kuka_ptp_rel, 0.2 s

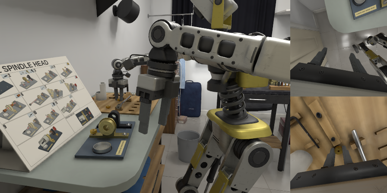R joints 63 70 -70 83 -98 83 136, 443 -458 885, 0 0 -100, -83 56 0, 23. L joints 80 81 -67 128 -89 95 2, 353 320 1030, 15 0 -99, -68 -72 -10, 72. Torso joints 428. Base. Camera 427 793 1229, -11 -96 -26, -99 12 -2

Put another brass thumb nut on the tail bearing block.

R: PTP_REL {A1 2.22, A2 0.66, A3 1.13, A4 1.58, A5 0.46, A6 3.45, A7 -0.47}
R: GRIP(13.6)
L: PTP_REL {A1 -0.02, A2 0.12, A3 0.00, A4 0.04, A5 0.02, A6 -0.07, A7 -0.07}
